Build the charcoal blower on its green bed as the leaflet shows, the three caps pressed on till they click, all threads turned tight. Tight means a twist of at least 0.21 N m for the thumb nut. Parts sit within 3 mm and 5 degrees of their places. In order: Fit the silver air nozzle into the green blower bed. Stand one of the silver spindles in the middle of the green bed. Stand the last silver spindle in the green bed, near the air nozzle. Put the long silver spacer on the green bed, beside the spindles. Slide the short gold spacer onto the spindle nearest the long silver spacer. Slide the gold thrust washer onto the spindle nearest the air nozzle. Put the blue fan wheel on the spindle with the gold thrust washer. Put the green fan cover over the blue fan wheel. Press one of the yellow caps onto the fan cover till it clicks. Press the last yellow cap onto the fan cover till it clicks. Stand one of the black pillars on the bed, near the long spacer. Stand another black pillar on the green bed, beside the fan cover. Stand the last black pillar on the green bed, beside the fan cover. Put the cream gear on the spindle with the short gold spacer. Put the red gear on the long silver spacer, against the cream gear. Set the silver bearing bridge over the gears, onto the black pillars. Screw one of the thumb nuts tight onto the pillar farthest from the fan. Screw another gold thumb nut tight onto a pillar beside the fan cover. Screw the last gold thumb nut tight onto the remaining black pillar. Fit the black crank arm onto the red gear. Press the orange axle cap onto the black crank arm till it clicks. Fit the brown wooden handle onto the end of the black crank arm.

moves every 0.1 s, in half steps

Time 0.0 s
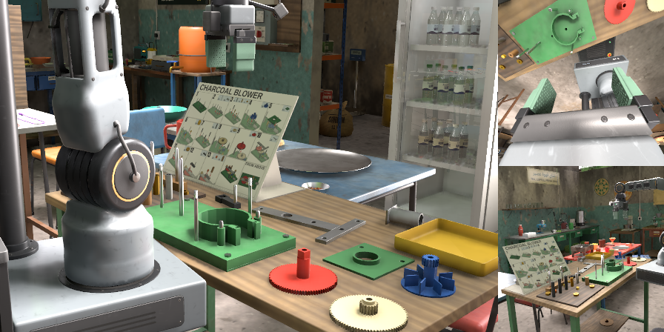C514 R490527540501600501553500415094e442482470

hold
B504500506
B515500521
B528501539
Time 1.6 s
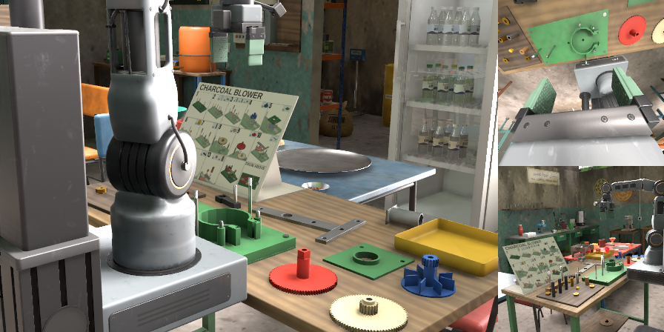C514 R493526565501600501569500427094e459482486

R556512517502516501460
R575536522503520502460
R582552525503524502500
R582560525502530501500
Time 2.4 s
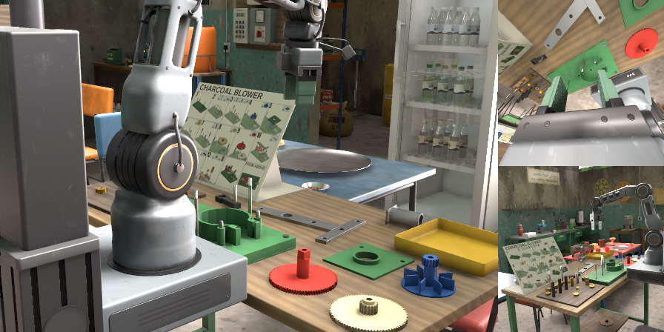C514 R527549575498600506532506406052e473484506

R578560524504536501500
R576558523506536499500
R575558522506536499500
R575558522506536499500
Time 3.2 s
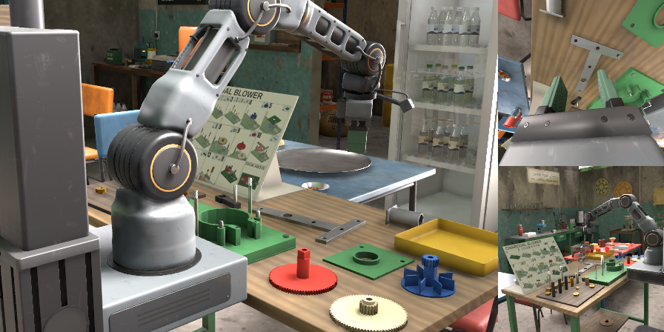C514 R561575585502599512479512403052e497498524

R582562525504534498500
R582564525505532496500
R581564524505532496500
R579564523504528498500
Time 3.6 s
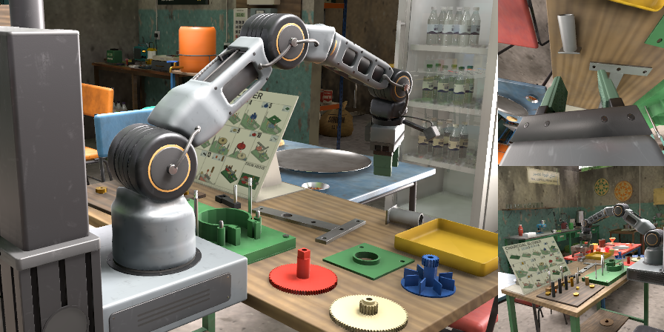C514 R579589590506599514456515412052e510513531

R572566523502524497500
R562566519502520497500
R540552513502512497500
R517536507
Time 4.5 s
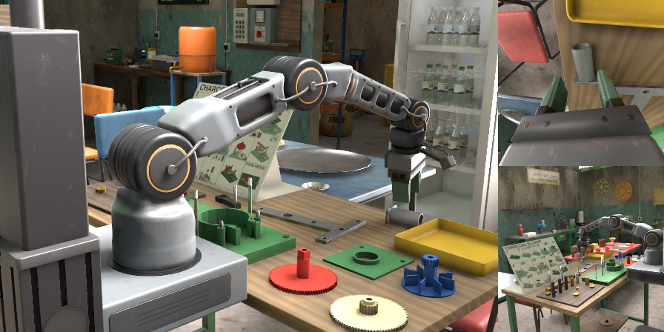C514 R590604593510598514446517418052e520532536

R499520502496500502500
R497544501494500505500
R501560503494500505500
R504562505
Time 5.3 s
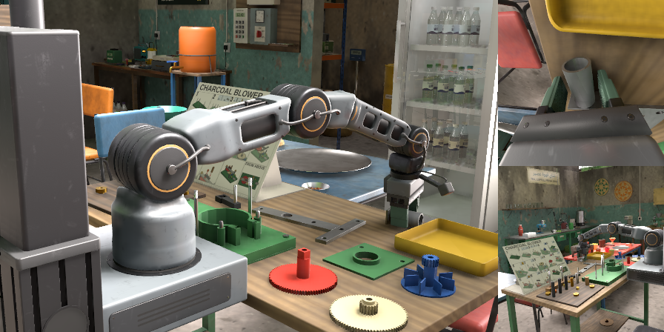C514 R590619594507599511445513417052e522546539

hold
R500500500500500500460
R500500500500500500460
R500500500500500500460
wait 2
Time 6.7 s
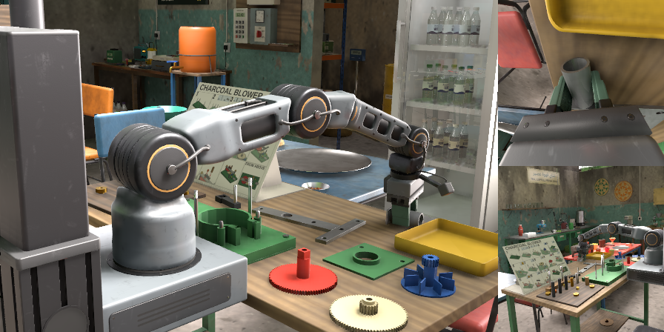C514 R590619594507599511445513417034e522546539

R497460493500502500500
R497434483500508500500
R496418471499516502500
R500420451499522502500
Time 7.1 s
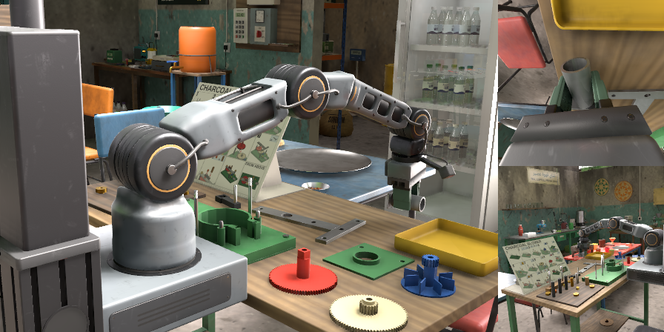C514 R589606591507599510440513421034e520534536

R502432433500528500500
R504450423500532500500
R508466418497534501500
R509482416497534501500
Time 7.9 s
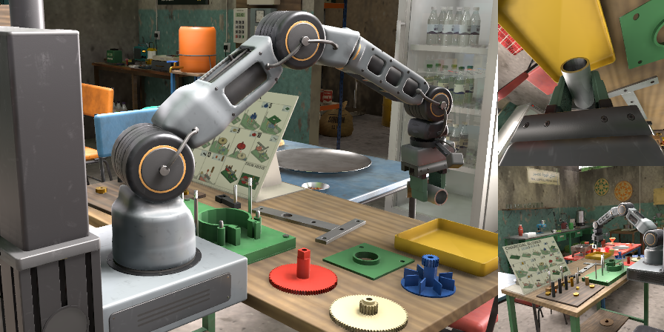C514 R593593556511599505409512460034e517511519

R511500410500532500500
R510498407498530499500
R511498410498528499500
R509500426500522500500
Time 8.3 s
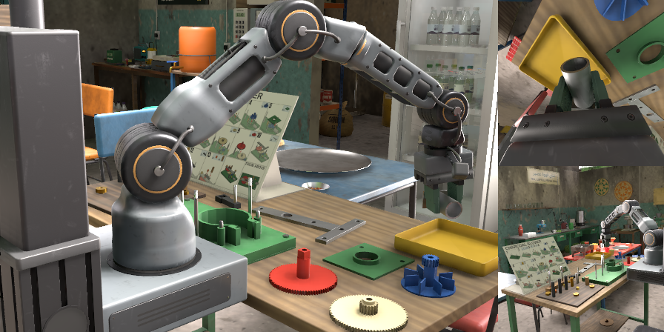C514 R595593535512599502402512482034e516507510

R506500448500514500500
R503500475
hold
hold
hold
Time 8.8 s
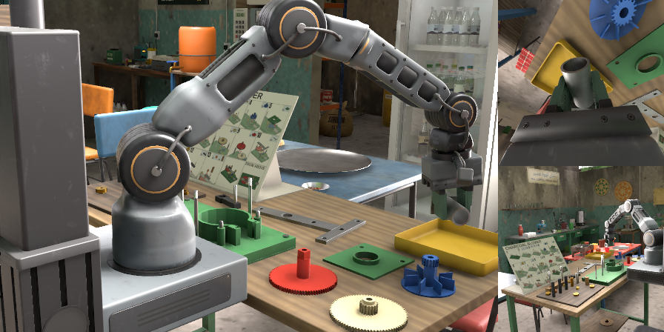C514 R596593528512599502401512488034e516507507

B498500503
B490500512
B479500525
B469499537
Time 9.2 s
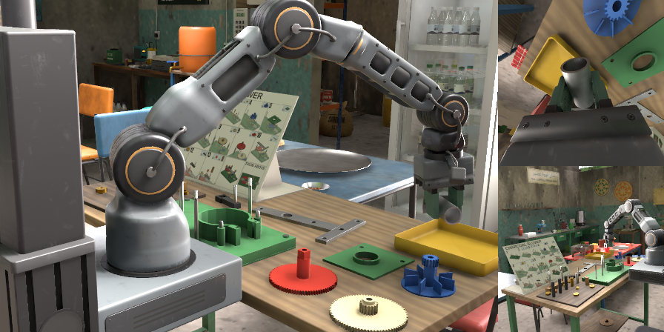C514 R591594531512599502402512484034e512507506

R497498501 B460498547
B452498556
R497498501 B445497562
B441497569
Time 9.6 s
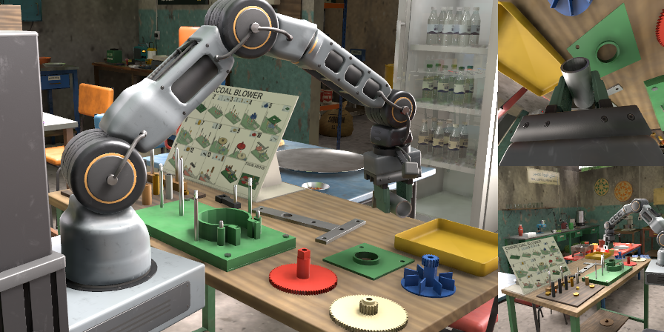C514 R567593539512599504406512468034e493507501

B439496573
B439496574
B440496571
B444496566
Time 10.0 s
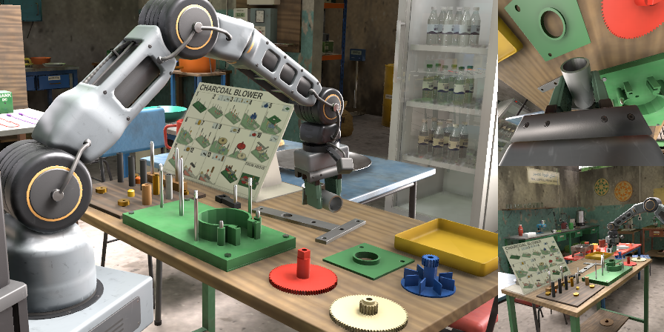C514 R533593543510599507416512447034e470506489

B450497560
B457498550
B465498539
R503500499 B475499530
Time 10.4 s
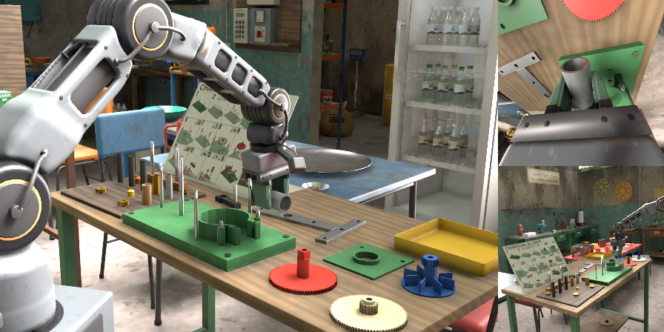C514 R509593540509599509426513434034e456506477

B486499516
R504502501
hold
hold
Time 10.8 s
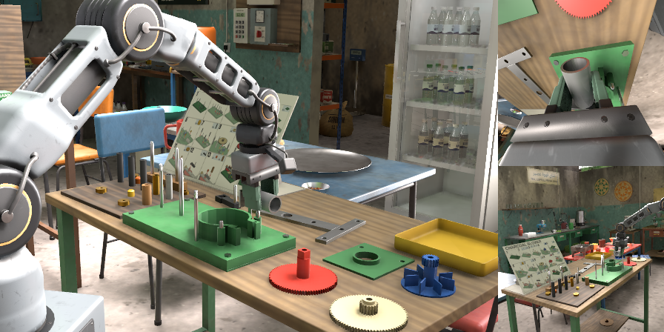C514 R506594539509599509427512432034e454507475

hold
R496516502 B500500500
R492534504500498500500
R492536504
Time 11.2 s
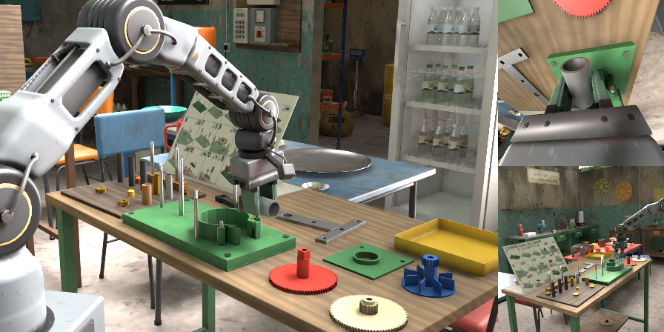C514 R505597539509599509428512432034e455508476

R493526503500498500500
R497516501
hold
R500500500
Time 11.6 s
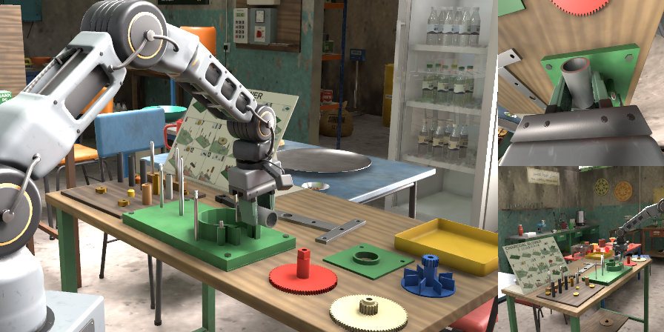C514 R505601540509599509428512431034e455509477

hold
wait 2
R498504499
R497508498501500498500
R498512499
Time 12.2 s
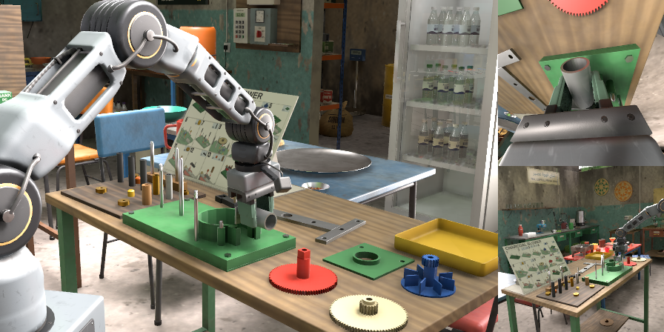C514 R504603540509599509428513431034e455509477

R500512500
R500514500
R500512500
hold
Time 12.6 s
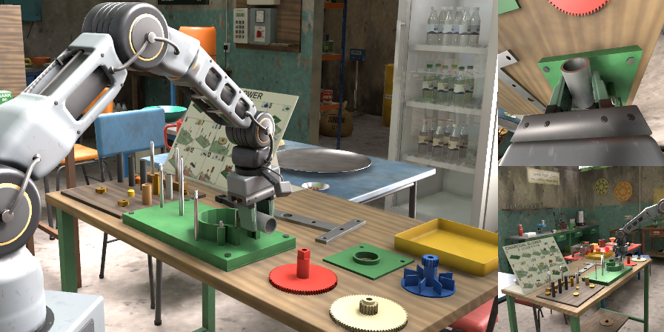C514 R504604540509599510428513431034e455510478

R498510499
hold
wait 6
R498502499
R498494499
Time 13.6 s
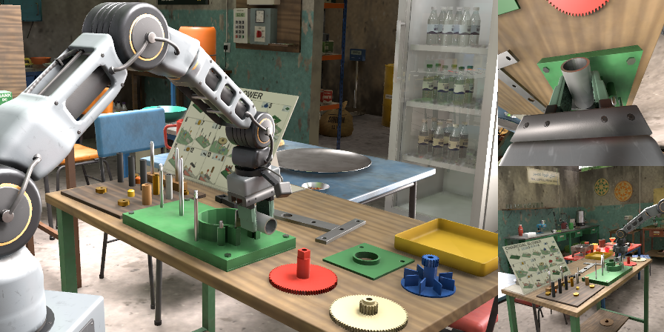C514 R504604539509599509428513432034e455510477

R501490498
R501490498500498500500
R501498498
R500508500
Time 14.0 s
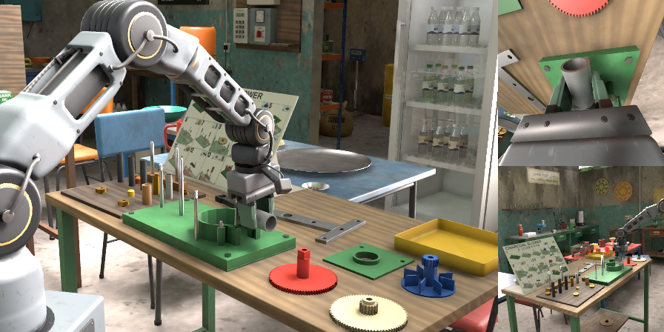C514 R504603539509599509429513431034e455509477

R500512500
R500510500
R500508500
hold
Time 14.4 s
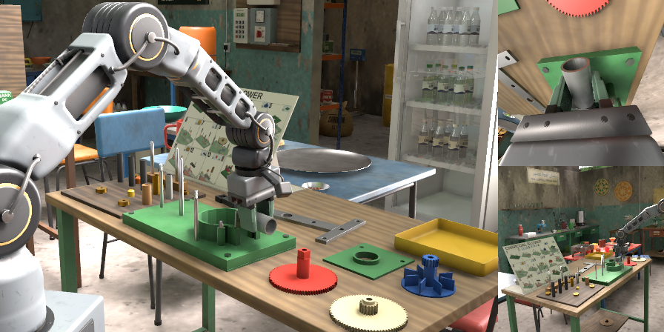C514 R504604539508599509429513431034e456510477

hold
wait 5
R501500498
R501494498
R502490501
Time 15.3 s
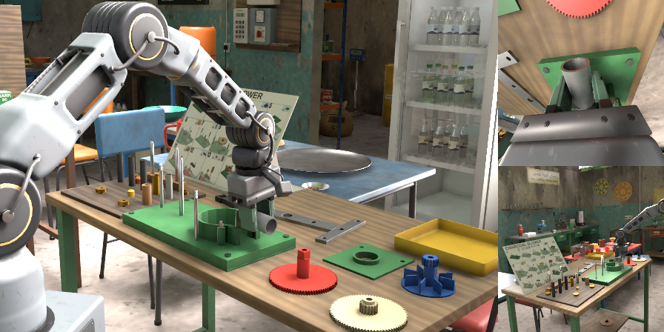C514 R504604539509599509429513431034e455510477

R501490503500502500500
R502500501
R500508500
R500510500
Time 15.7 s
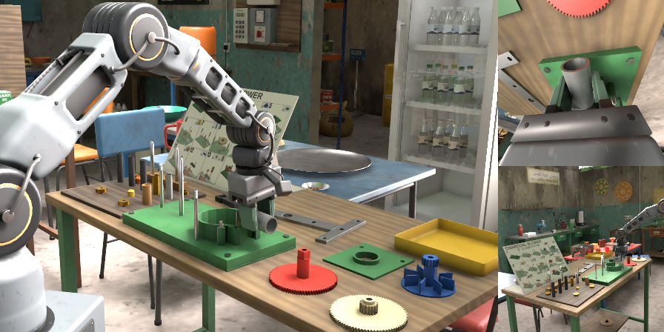C514 R505604539509599509428513432034e455510477

R500508500
R500506500
R500504500
hold
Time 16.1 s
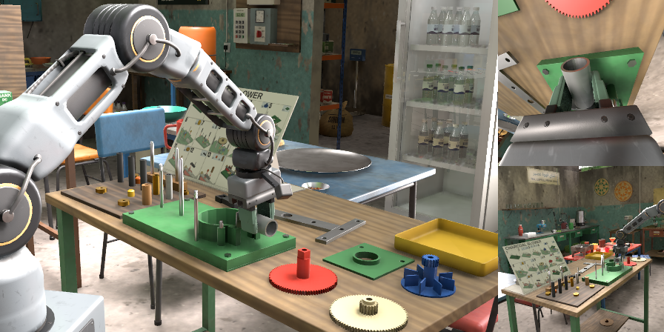C514 R505605539509599509428513431034e456511478

hold
hold
R500520500
R500538500
R500536500
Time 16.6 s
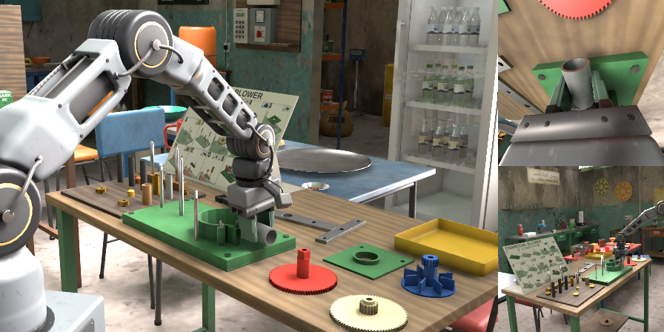C514 R504611539509599509428512431034e457513479

R500522500
R500510500
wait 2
R502500501500500500510
R502500501500500500509
hold
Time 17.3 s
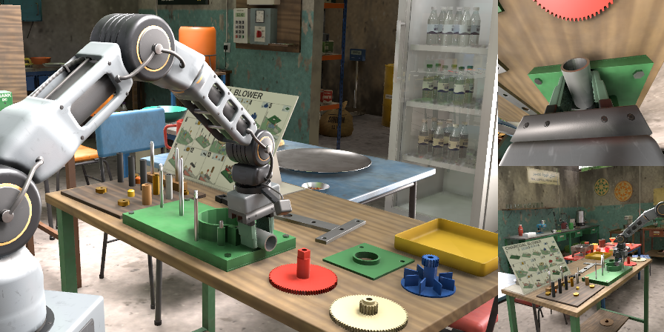C514 R504613539509599509429513431034e457514480

hold
hold
hold
hold
hold
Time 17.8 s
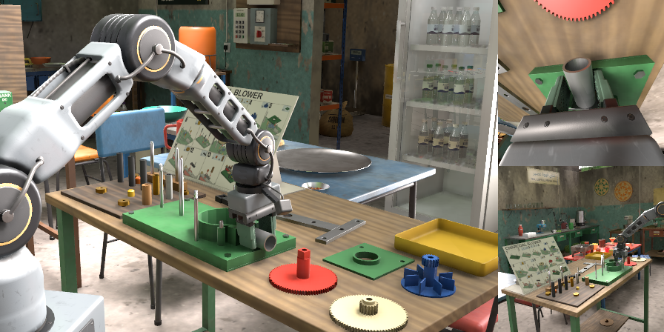C514 R505613539509599509428513431043e457514480

R498482499
R498458499
R498430499
R500414500
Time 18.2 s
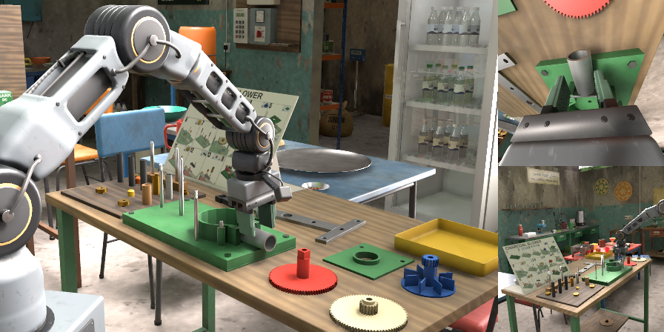C514 R504604539509599509428513431043e455510477

R500406500
R500410500
R500432500
R500458500
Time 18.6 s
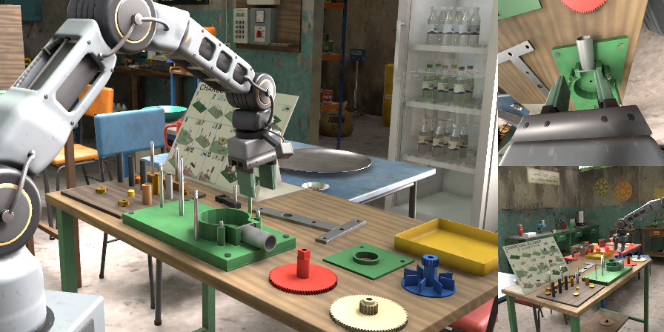C514 R504585539509599509428513431043e452503473

R500482500
hold
hold
hold
B505500503
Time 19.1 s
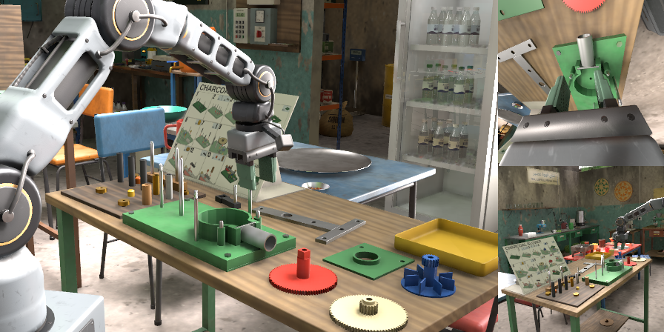C514 R504583539509599509428513431043e451503472

B515500510
B525500518
B534501524
B543501530
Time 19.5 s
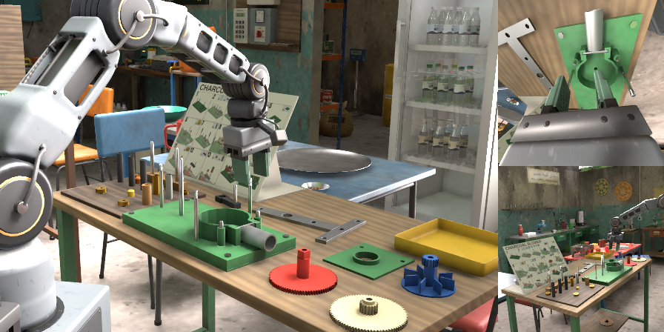C514 R500583553509599509432513428043e450503484

B551502534
B557502538
R499500502 B561502540
B564503542
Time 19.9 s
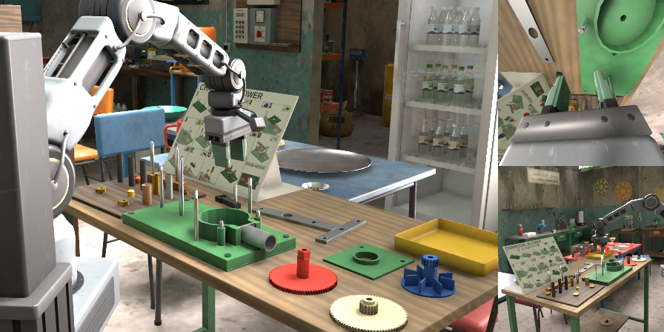C514 R487583587508599510440513421043e445503512

R499500502 B566503544
B566503542
B563502539
B559502538
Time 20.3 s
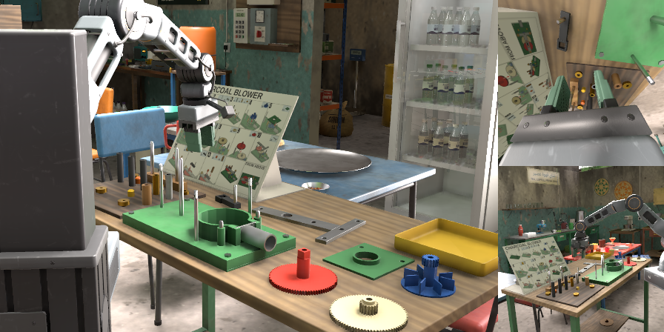C514 R466583624506599511451513414043e434503544

B554502536
B548502532
B540501525
B531501518
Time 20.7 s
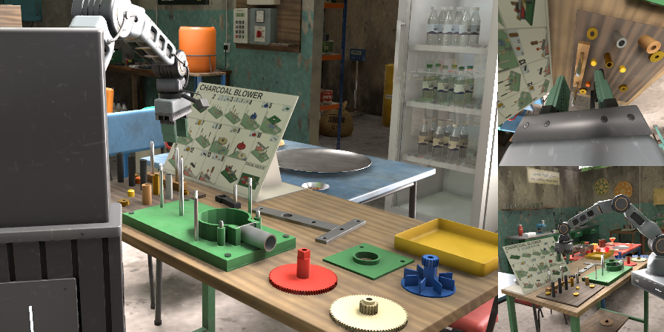C514 R447583649505599512460513409043e424503566

R502498497 B521501513
R502498497 B510500506
hold
hold
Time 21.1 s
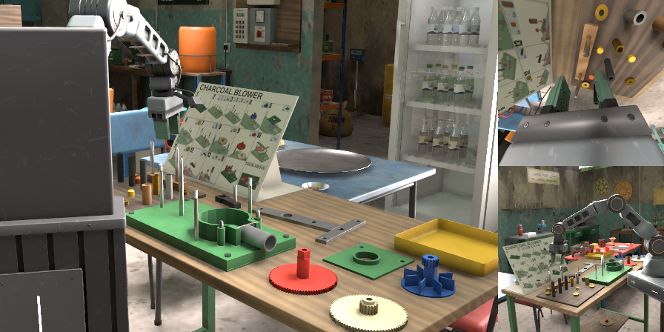C514 R442583655505599512462513408043e421503572

hold
hold
hold
R505494496499490502500
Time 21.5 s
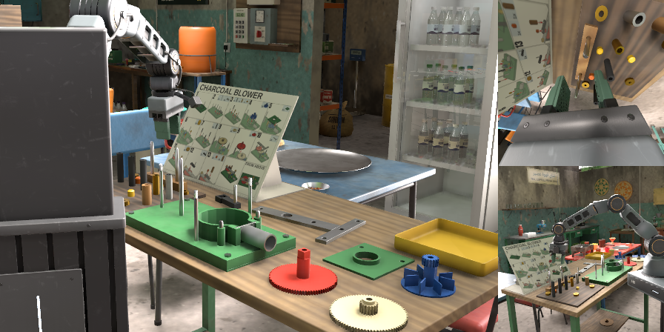C514 R443583655505599512462513408043e421503572

R509490494497476501487
R510490492494456501500
R510494492492438502500
R510498492489432502500
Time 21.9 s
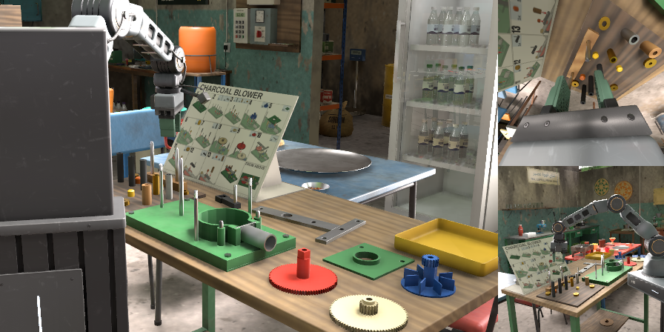C514 R445581653501600508494509401043e423503572

R513498492488432499500
R514498490489434498500
R515498489492442497500
R516506491496464499500
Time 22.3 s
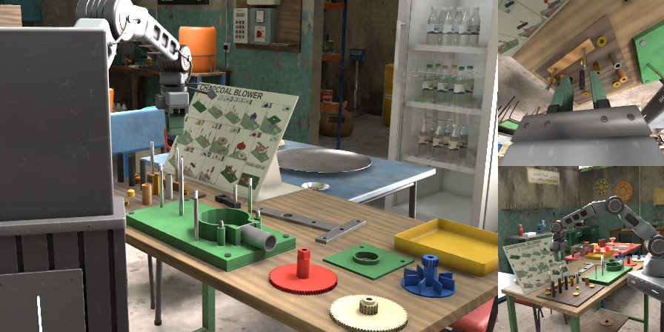C514 R448581651500600501542501409030e424505573

R512514494
R507512497
R503506499
hold
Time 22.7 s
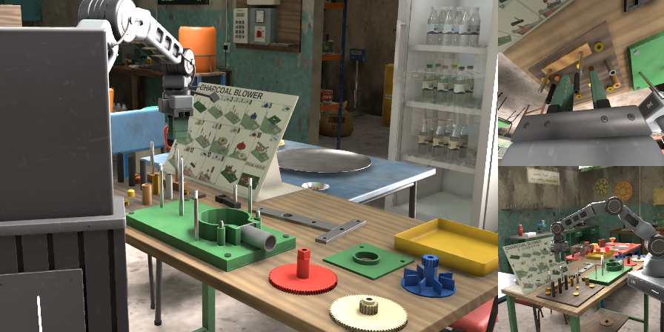C514 R449583651500600500547500412030e425505574

hold
hold
R497516498
R494536498
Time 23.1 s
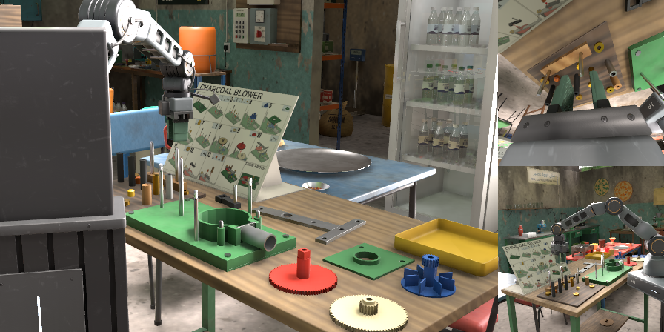C514 R449585650500600500547500411030e425506574

R496548499
R498550499
R498540499
R500524500
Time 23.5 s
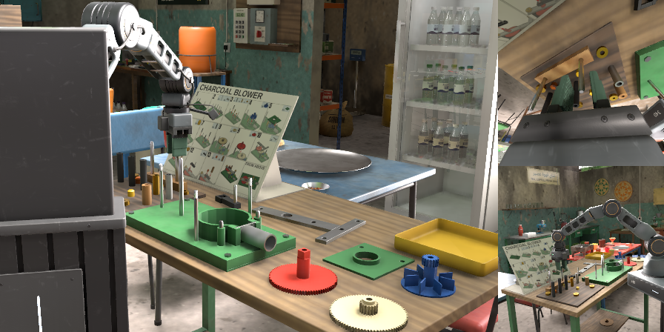C514 R448595650500600500546500411030e426508576

R500510500
hold
R500500500
R500500500500500500494
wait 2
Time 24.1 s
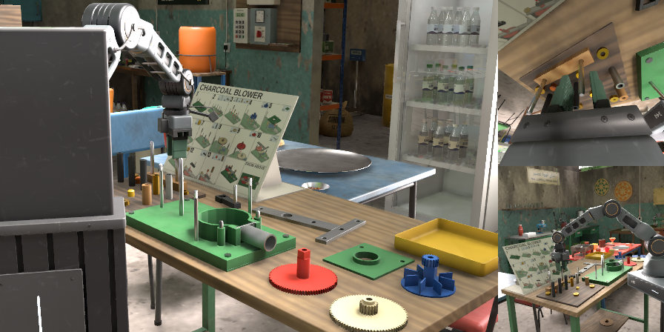C514 R448596650500600500546500411028e426509577

hold
R500500500500500500494
hold
R500500500500500500494
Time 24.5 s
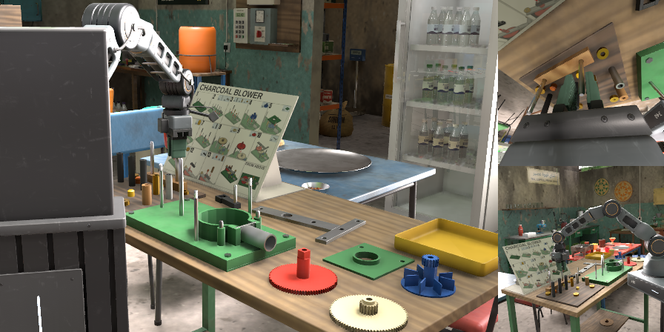C514 R448596650500600500546500411014e426509577

hold
R500500500500500500496
hold
R500500500500500500497
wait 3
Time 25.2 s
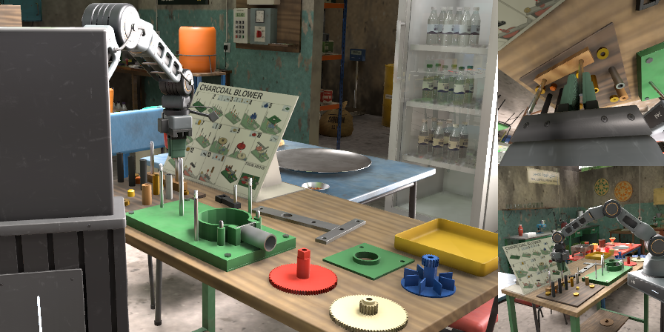C514 R448596650500600500546500411009e426509577

R500480500
R499462497
R505448486
R510444468
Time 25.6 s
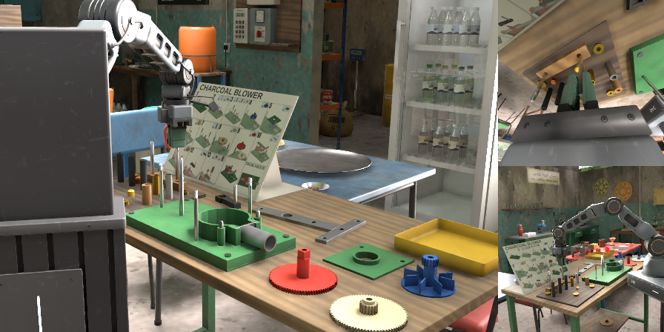C514 R449587648500600500547500411009e425506574

R517452439
R524466415
R531478402
R530486399
